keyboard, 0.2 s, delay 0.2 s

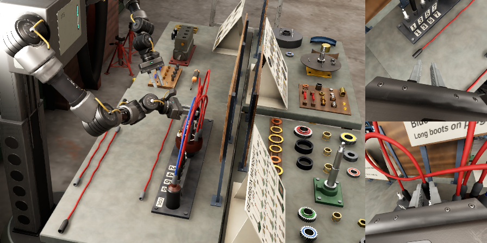R 125 1057 1708, 94 26 24, 25 0 -97, 17. L -39 1074 1958, 40 82 -40, -88 23 -40, 23. Base. Camera 1219, 4 55 84, 100 -7 0

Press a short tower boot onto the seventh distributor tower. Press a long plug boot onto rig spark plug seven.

R> f14 x17
